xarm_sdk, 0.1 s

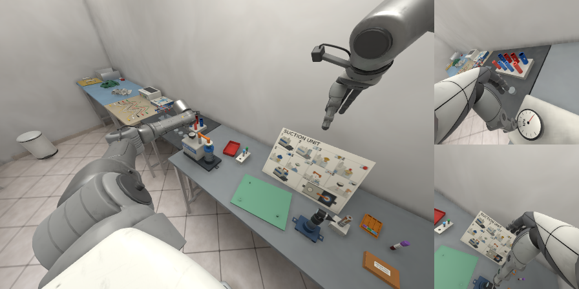R 618 56 530, 0 0 -100, 100 0 0, 104, tips 9 -10 133, 25 112 135, 7 113 135, -11 113 131. L 616 746 181, -1 -1 -100, -57 -82 1, 69, tips 11 -7 134, 25 -92 136, 7 -92 135, -11 -43 71. Base. Camera 120 57 742, 58 49 -65, 65 -76 0
right.set_servo_cartesian([617.8, 55.6, 530.0, -179.9, 0.1, 90.0])
right.set_gripper_position(850)
right.move_thumb(8.8, -10.0, 133.1)
right.move_index(24.9, 112.2, 134.9)
right.move_middle(6.5, 112.7, 135.3)
right.move_ring(-11.4, 113.1, 131.4)
left.set_servo_cartesian([616.2, 746.4, 181.3, 179.3, 0.2, -34.9])
left.set_gripper_position(565)
left.move_thumb(11.5, -6.9, 133.6)
left.move_index(25.2, -92.3, 135.7)
left.move_middle(6.9, -91.8, 135.5)
left.move_ring(-11.1, -43.4, 70.9)
base.move(0.0, 0.0, 0.0)

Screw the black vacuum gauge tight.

right.set_servo_cartesian([618.2, 56.0, 529.9, -179.9, 0.2, 90.0])
left.set_servo_cartesian([631.9, 749.6, 177.6, 179.9, 0.3, -35.0])
left.set_gripper_position(471)
left.move_thumb(12.1, -8.8, 133.9)
left.move_index(25.2, -92.5, 135.7)
left.move_middle(6.9, -91.9, 135.5)
left.move_ring(-11.1, -43.4, 71.0)
